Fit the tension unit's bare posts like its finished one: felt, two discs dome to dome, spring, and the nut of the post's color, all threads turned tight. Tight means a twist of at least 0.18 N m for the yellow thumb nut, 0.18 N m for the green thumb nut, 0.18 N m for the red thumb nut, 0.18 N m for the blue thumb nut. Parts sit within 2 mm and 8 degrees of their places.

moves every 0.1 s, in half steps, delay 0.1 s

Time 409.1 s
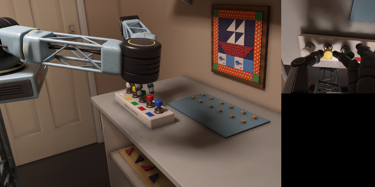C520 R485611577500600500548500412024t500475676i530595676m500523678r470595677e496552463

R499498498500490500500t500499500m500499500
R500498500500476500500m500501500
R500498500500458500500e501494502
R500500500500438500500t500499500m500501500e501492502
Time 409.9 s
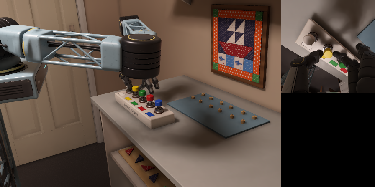C520 R485610577500600500595500469033t500471676i530595676m500527678r470595677e497548462

R498498501500418500500t500499500i500517491m500501500r500517491e501492502
R500500500500418500500i500520489r500519489e501488502
R500500500498418501500i500519488r500518489e502490499
R499500498498418501500i500515489r500512491
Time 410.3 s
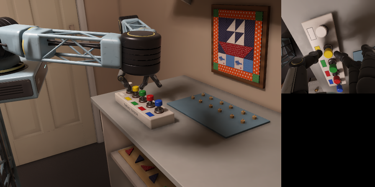C520 R485610577500600500596500528035t500470676i530613666m500528678r470613667e497546462

R499500498500418500500i500510492r500511491e500490500
R500500500500418500500i500507494r500506495e501494496
R500500500501418502500e500494500
R500498500500418500500r500505496e501488502
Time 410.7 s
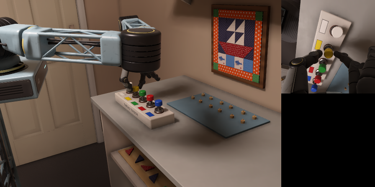C520 R485610577500600500562500578035t500470676i530624658m500528678r470622660e497543462

R500498500500418500500e501490496
R499500498500418500500e500492500
R502500499500418500500r500502498e500492500
R500500500500418500500e501490502
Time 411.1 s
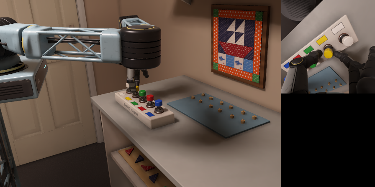C520 R485610577500600500507500600035t500470676i530624657m500528678r470623659e497542462

R500498500500418500500e501488502
R499500498500418500500r500503497e500490500
R501500497500418500500e499496498
R502500499500418500500
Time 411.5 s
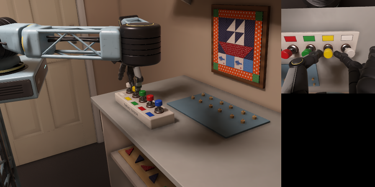C520 R485610576500600500449500586035t500470676i530624657m500528678r470622659e497540462

R500500500500418500500e500494500
R500500500500418500500e500496500
R500500500500418500500e500496500
R500500500500418500500e501490502
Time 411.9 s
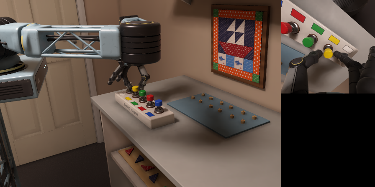C520 R485610576500600500409500541035t500470676i530624657m500528678r470622659e497538462

R500500500500418500500e500494500
R502500499500418500500e500496500
R502498499500418500500e500494500
R500500500499418498500e501494502
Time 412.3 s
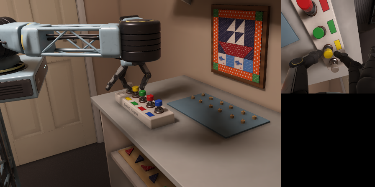C520 R485610576499600500402499482035t500470676i530624657m500528678r470622659e497537462

R501498502499418498500
R501500502500418500500e501494502
R500500500500418500500e500496500
R500500500500418500500e500496500
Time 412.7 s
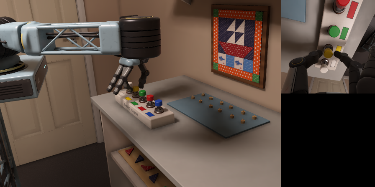C520 R485610576500600500430500429035t500470676i530624657m500528678r470622659e498535462

R500498500500418500500e500494500
R498500501500420500500e500496500
R498502501500424500500e501496502
R500500500500452500500
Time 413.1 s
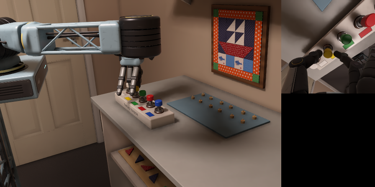C520 R485610577500600500481500402035t500470676i530624657m500528678r470622659e498534462

R500498500500482500500
R500498500
hold
Rt500502500m500498500r500502498
R500500500500504500500t500505500m500494500
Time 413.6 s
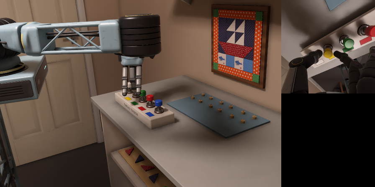C520 R485610577500600500489500401035t500470676i530624657m500528678r470622659e498534462

R500500500500508500500
R500500500500512500500t500505500m500494500r500503497
R500500500500520500500t500502500m500499500
R499500498500538500500t500506498i500498502m500489496r500502498
